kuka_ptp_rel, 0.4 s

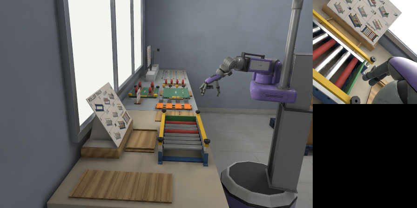R joints -57 97 8 -25 -70 45, 419 450 257, 0 0 -100, 97 25 0, 79, tips 15 0 122, 24 94 122, 7 95 122, -8 31 78, -18 32 70. Torso joints 700. Base. Camera 291 1942 633, 30 -91 -29, -95 -32 1

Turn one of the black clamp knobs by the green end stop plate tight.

END
